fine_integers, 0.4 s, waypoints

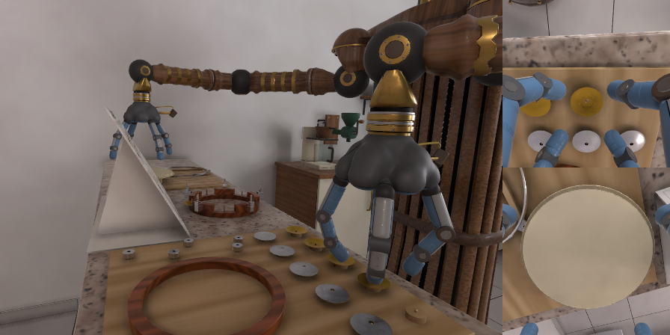R 800 -485 992, 0 0 -100, 89 45 0, 195, tips 0 -110 179, 109 0 179, 0 109 179, -109 0 179. L 528 353 929, 0 0 -100, -70 71 0, 72, tips 0 46 178, 45 0 179, 0 -46 179, -46 0 178. Base. Camera 864 655 1121, -39 -91 -16, -92 39 3
79977,-48482,99200,16508,26723,-34,19540,0,-10961,17892,10943,2,17897,2,10942,17897,-10941,3,17898,52820,35314,92885,11927,-29010,15,7223,0,4604,17850,4533,43,17894,15,-4579,17862,-4611,-47,17849,0,0,0

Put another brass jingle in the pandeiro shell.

79966,-48481,99220,16507,26720,-36,19540,0,-10955,17894,10935,2,17900,2,10935,17900,-10935,3,17900,52799,35432,91685,11931,-29012,4,6419,0,4204,17850,4033,43,17894,15,-4179,17862,-4211,-47,17849,0,5,-4
